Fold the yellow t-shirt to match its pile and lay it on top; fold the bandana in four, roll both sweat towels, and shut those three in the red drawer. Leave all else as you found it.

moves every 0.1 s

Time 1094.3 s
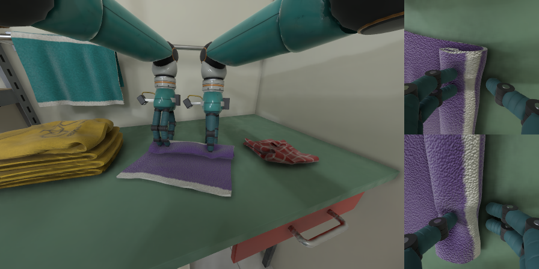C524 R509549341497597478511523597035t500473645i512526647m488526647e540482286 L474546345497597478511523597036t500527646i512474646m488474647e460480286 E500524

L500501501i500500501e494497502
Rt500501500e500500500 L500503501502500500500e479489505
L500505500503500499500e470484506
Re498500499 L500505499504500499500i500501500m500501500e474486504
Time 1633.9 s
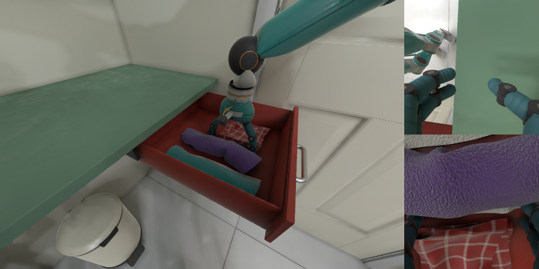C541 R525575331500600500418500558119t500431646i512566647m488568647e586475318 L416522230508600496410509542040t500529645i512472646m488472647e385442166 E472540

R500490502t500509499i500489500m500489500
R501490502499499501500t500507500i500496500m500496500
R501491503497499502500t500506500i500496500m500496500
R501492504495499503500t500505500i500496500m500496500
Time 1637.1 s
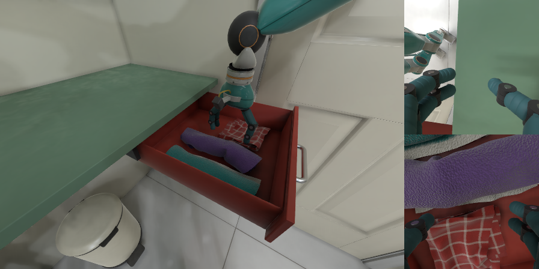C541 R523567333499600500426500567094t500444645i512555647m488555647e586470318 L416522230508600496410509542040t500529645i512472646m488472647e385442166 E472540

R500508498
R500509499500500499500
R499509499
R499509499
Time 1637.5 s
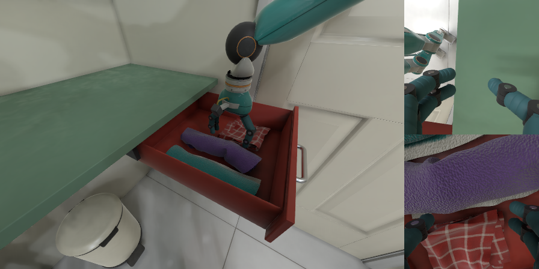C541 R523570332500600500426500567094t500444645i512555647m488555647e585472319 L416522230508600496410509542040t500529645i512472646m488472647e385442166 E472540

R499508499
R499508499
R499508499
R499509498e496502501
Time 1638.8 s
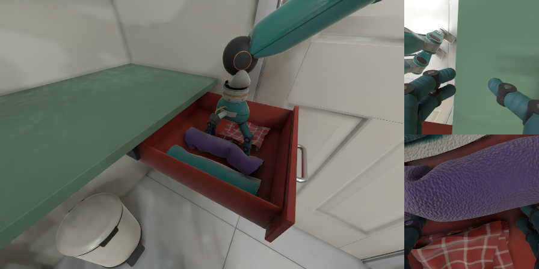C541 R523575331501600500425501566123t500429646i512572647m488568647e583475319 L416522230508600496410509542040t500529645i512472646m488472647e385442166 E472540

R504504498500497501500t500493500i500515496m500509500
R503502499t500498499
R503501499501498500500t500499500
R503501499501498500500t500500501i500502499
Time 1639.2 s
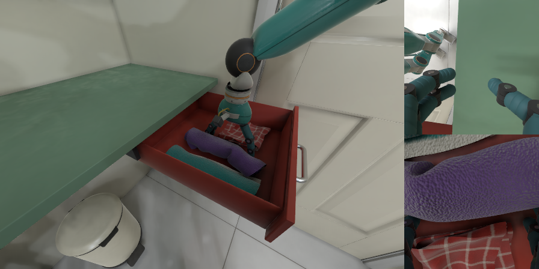C541 R524576330500600500423500564126t500425645i512582643m488574647e584475319 L416522230508600496410509542040t500529645i512472646m488472647e385442166 E472540

R503501499500498500500t500501501i500495502
R503501499500498500500t500502501i500493503
R503501499500498501500i500493503
R503501499500498501500t500501500i500494502
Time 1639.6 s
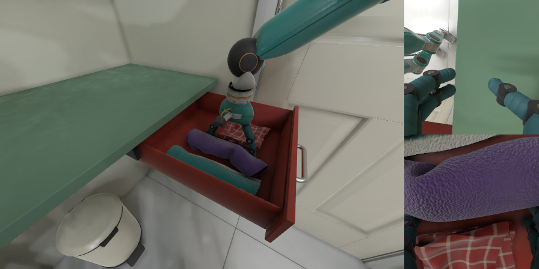C541 R525576330500600500421500561126t500426646i512577646m488575647e585475318 L416522230508600496410509542040t500529645i512472646m488472647e385442166 E472540

R503501499500498500500
Ri500496502
R501502500500499500500i500497501
hold
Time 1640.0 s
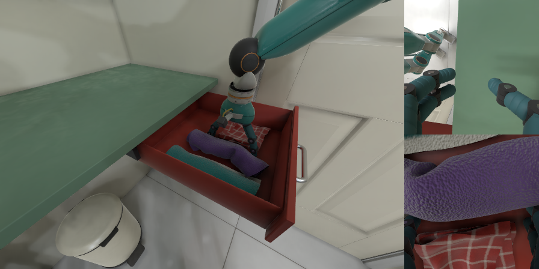C541 R525576330500600500420500560126t500426646i512574646m488575647e585474318 L416522230508600496410509542040t500529645i512472646m488472647e385442166 E472540

Rt500499500i500497501
Ri500497501
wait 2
R502497501
R503494502500499500500
R502491504499499501500
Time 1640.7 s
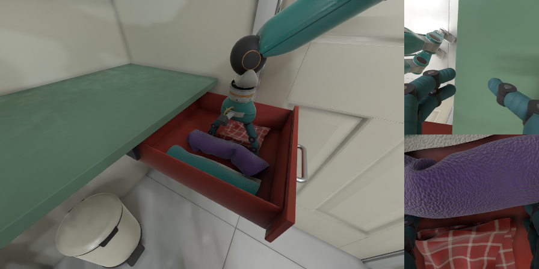C541 R526575330500600500420500559126t500425646i512572647m488575647e586473318 L416522230508600496410509542040t500529645i512472646m488472647e385442166 E472540

R501490505498498501500i500501500
R501491505497497502500
R501491504495497503500
R502491505495498502500i500501500
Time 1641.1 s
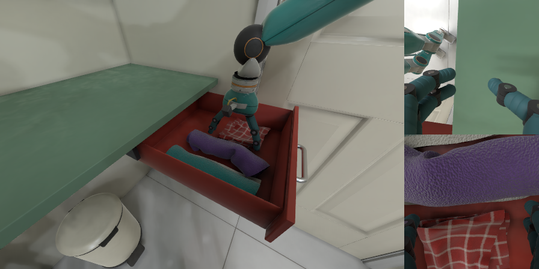C541 R526570332497600495418500557126t500425646i512573647m488575647e588471318 L416522230508600496410509542040t500529645i512472646m488472647e385442166 E472540

R501491505496498502500
R500490504496497503500
R501490504496497503500
R501490503496498502500
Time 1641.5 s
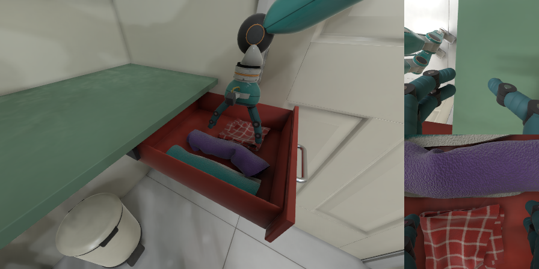C541 R527566334493599489415500553126t500425646i512574647m488575647e590470317 L416522230508600496410509542040t500529645i512472646m488472647e385442166 E472540

R500490502496498502500
R500490501495498502500
R500490500495499503500
R499491499495500503500
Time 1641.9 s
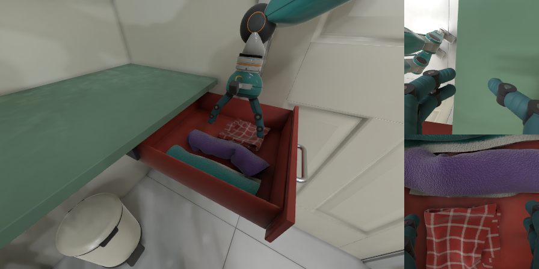C541 R527561335490598482414501551126t500425646i512574647m488575647e592469317 L416522230508600496410509542040t500529645i512472646m488472647e385442166 E472540

R499491498495500502500
R499490498496500502500
R498490498496500502500
R498491497496500502500
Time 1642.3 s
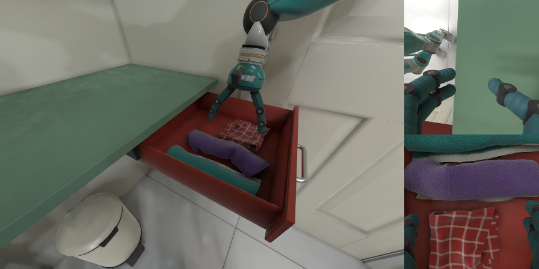C541 R526557334487596476414501551126t500425646i512574647m488575647e593468316 L416522230508600496410509542040t500529645i512472646m488472647e385442166 E472540

R497491496496500502500
R498491496496500502500e500495500
R498491496496500502500
R497491496496500502500
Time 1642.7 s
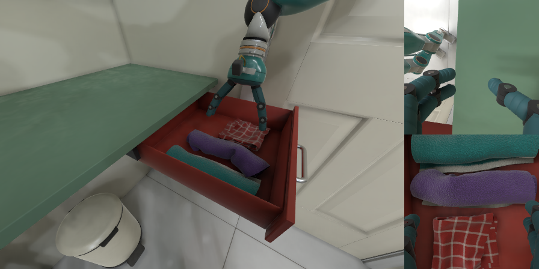C541 R525553332484594470414502551126t500425646i512574647m488575647e593467316 L416522230508600496410509542040t500529645i512472646m488472647e385442166 E472540

R497493496497500502500
R499496497498500501500
R500498499
hold
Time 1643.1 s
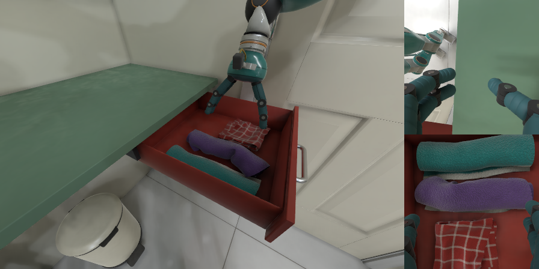C541 R524551331482593467414502551126t500425646i512574647m488575647e594466316 L416522230508600496410509542040t500529645i512472646m488472647e385442166 E472540

hold
R500501499503495502500t500504500i500496500m500495500
R500501499507490504500t500512500i500488500m500487500
R500501499508488505500
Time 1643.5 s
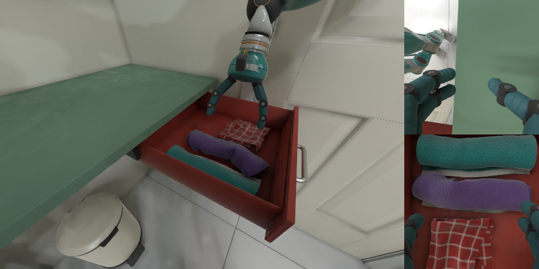C541 R524551330482594472410495542115t500433646i512565647m488565647e595466316 L416522230508600496410509542040t500529645i512472646m488472647e385442166 E472540

R499500499508488505500t500509499i500490499m500490499
R500501498508488505500t500507499i500490499m500490499
R500501498508488505500t500506500i500489500m500489500
R500501498508488505500t500506500i500488500m500488500
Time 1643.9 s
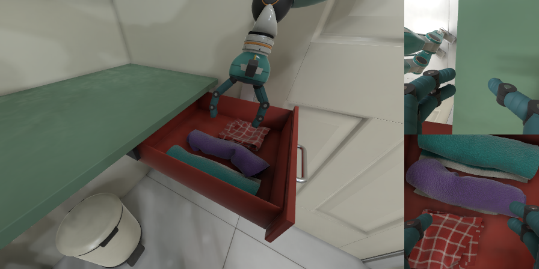C541 R524551330479596479404484524093t500442646i512553647m488552647e598465314 L416522230508600496410509542040t500529645i512472646m488472647e385442166 E472540

R500501498508488505500t500507500i500488500m500488500
R500502498508488505500t500508500i500488500m500488500
R500502498508487505500t500508500i500488500m500488500
R500502498508487505500t500509500i500488500m500489500
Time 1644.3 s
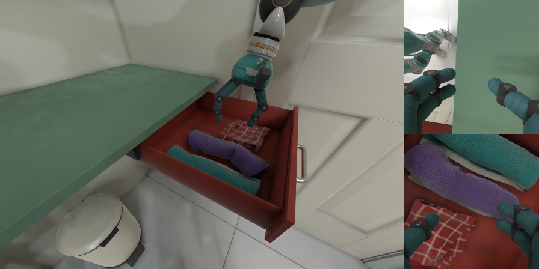C541 R524552329475596487403475503070t500451646i512538647m488538647e601465313 L416522230508600496410509542040t500529645i512472646m488472647e385442166 E472540

R500502498508488505500t500509500i500495500m500495500
R500502498508488505500t500509500i500495500m500496500
R500501498507488504500t500510500e505496497
R500502499505487503500t500501500m500497500
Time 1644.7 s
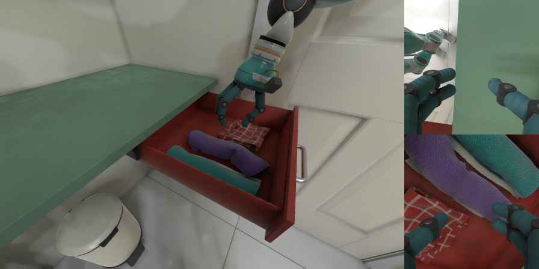C541 R524553329471595493406470481053t500463646i512532647m488533647e604465311 L416522230508600496410509542040t500529645i512472646m488472647e385442166 E472540

R500502499503486502500t500505499i500494499m500493499
R500503498501486501500t500502500i500499500m500499500
R500503498500485500500t500507499i500497499m500497499
R500503497500485500500t500503500i500502500m500502500
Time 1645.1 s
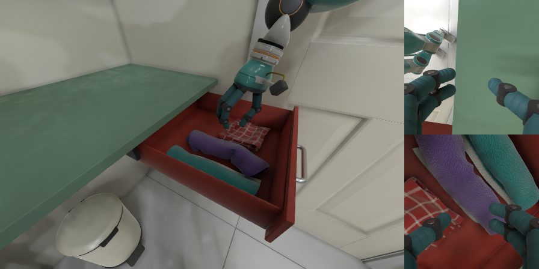C541 R524554328472595488413469461045t500467645i512529646m488529646e603466312 L416522230508600496410509542040t500529645i512472646m488472647e385442166 E472540

R500503497500485500500
R500504497500485500500
R499504498500485500500
R500504498500484499500
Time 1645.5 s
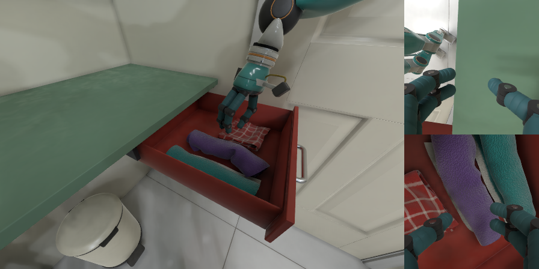C541 R524556326475595482425469442047t500467645i512531646m488531646e601468313 L416522230508600496410509542040t500529645i512472646m488472647e385442166 E472540

R499504498500484500500
R499504498500485500500
R500504498500485500500
R500504498500485500500e491501504
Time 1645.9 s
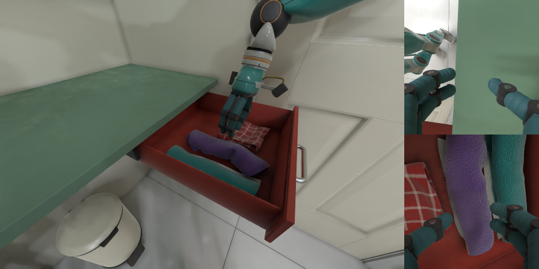C541 R524558325481595476441469426047t500467645i512531646m488531646e598470314 L416522230508600496410509542040t500529645i512472646m488472647e385442166 E472540

R500504499500486500500
R499506500500489500500
R500509500500492499500
R500511500
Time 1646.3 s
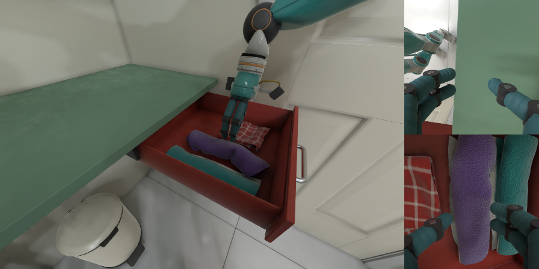C541 R524561325485595474452470417047t500467645i512531646m488531646e595472315 L416522230508600496410509542040t500529645i512472646m488472647e385442166 E472540

R500512500
R500513500
R500512500
R500508500
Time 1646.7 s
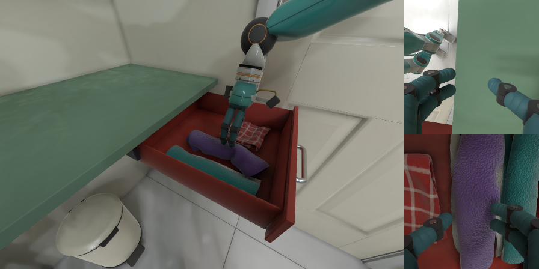C541 R524566325485595474452470418047t500467645i512531646m488531646e593475316 L416522230508600496410509542040t500529645i512472646m488472647e385442166 E472540

R500503500
hold
hold
hold
R501504501499500501500t500505500i500496500m500496500
